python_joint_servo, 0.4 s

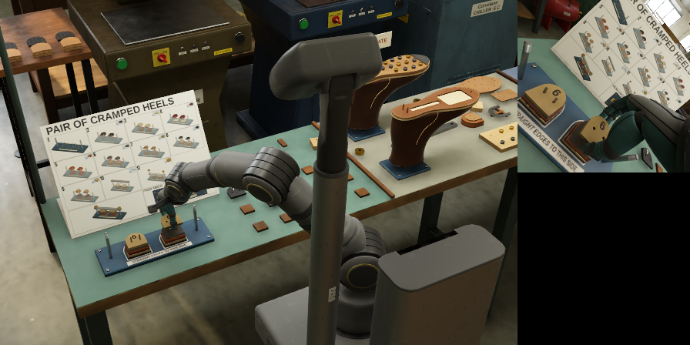R joints -64 37 -38 97 1 22 37, 518 261 79, -1 0 -100, 100 1 -1, 43, tips 13 11 105, 18 67 105, 3 67 105. Torso joints 522. Base. Camera -726 586 1133, 74 -34 -59, -43 -90 -2
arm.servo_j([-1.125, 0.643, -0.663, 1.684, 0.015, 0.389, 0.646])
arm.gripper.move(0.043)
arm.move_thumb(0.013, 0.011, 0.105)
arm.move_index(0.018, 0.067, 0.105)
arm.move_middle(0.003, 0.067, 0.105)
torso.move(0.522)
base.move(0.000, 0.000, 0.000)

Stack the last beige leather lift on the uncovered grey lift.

arm.servo_j([-1.127, 0.645, -0.664, 1.688, 0.017, 0.383, 0.645])
arm.gripper.move(0.028)
arm.move_thumb(0.012, 0.022, 0.104)
arm.move_index(0.018, 0.060, 0.104)
arm.move_middle(0.003, 0.064, 0.105)
